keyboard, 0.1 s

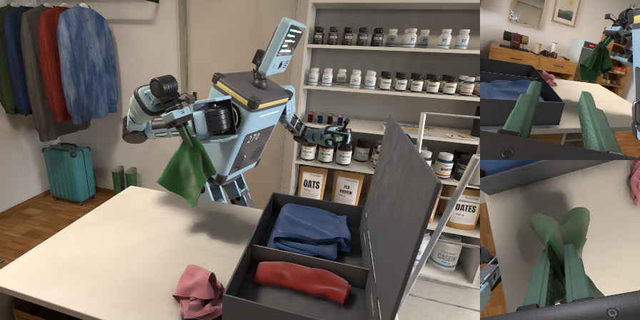R -159 327 1032, 43 89 -17, -33 -2 -94, 11. L 444 403 1431, -60 -14 -79, -80 -1 60, 40. Base. Camera 1467, 1 35 94, 100 -4 0

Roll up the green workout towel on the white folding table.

R> a6 r4 w7 x4
